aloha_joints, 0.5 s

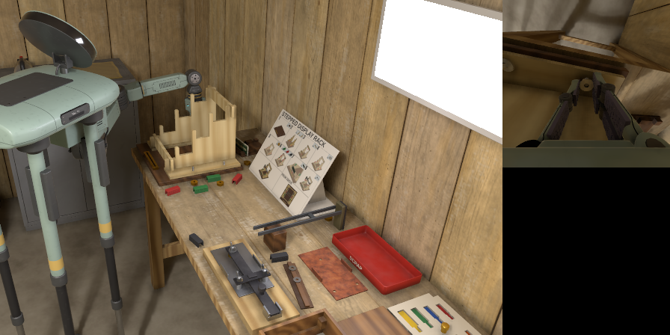R joints -28 97 85 70 77 96 -106, 825 -115 65, -7 -12 -99, 88 -47 0, 21. Torso joints 610. Base. Camera -1044 -1224 1051, 80 35 -48, 42 -91 4
[-0.480, 1.701, 1.476, 1.226, 1.346, 1.668, -1.850, 0.18, 0.610, 0.000, 0.000, 0.000]

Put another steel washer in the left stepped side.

[-0.483, 1.685, 1.487, 1.235, 1.356, 1.652, -1.851, 0.11, 0.610, 0.000, 0.000, 0.000]
